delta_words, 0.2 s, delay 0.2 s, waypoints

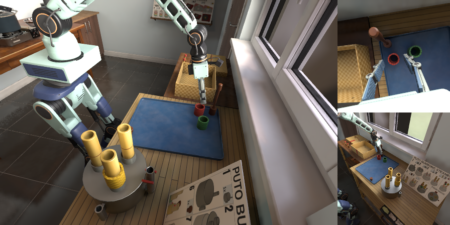R 190 459 663, 25 97 -2, -6 0 -100, 67. Base. Camera 586, 4 66 75, 100 -6 0

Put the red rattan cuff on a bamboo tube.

R right 3 down 28 away 5 tipaway 0 B500500500
